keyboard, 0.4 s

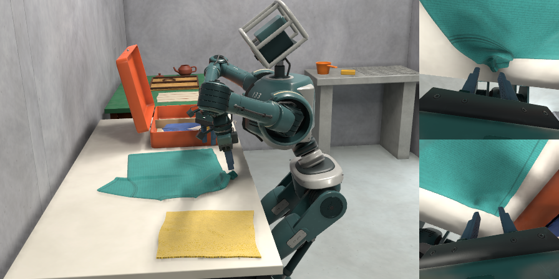R -23 634 1953, -1 100 0, -71 0 71, 41. L 56 628 1660, 19 98 0, 5 -1 100, 41. Base. Camera 688, -1 31 95, 100 3 0

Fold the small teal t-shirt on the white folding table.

R> a2 r3 i1 q17 L> a1 r5 e16
